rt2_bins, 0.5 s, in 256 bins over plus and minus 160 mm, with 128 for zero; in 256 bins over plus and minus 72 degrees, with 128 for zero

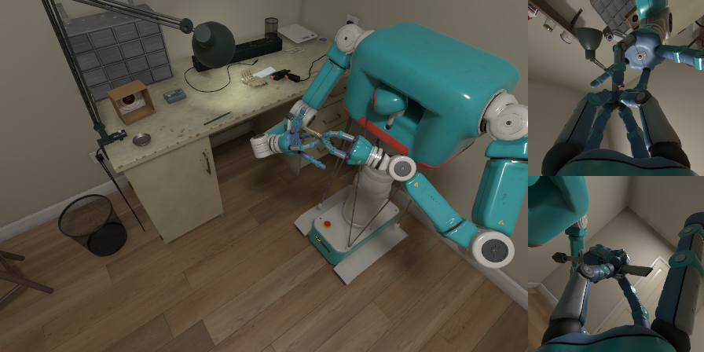R 406 -36 979, -40 76 51, 91 40 11, 14, tips 0 -14 123, 97 0 108, 0 14 123, -96 0 109. L 397 -14 995, 49 -87 10, -4 -14 -99, 4, tips 0 9 122, 5 0 122, 0 -8 123, -4 0 123. Camera 881 372 1540, -37 -52 -77, -82 57 1

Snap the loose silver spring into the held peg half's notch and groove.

0 122 125 130 128 128 128 226 128 128 128 128 128 128 128 128 128 128 128 128 128 128 128 128 128 128 255 128 128 128 128 128 128 128 128 128 128 128 128
